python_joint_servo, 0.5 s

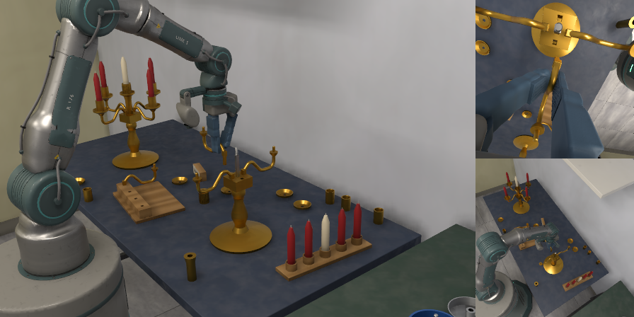R joints -2 19 104 1 57 -82, 536 24 263, 0 1 -100, -99 11 0, 9. Torso joints 125. Base. Camera -338 -1149 841, 58 72 -39, 77 -64 -5
arm.servo_j([-0.043, 0.328, 1.816, 0.013, 0.996, -1.425])
arm.gripper.move(0.009)
torso.move(0.125)
base.move(0.000, 0.000, 0.000)

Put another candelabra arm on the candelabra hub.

arm.servo_j([0.008, 0.347, 1.800, 0.004, 0.997, -1.540])
arm.gripper.move(0.000)
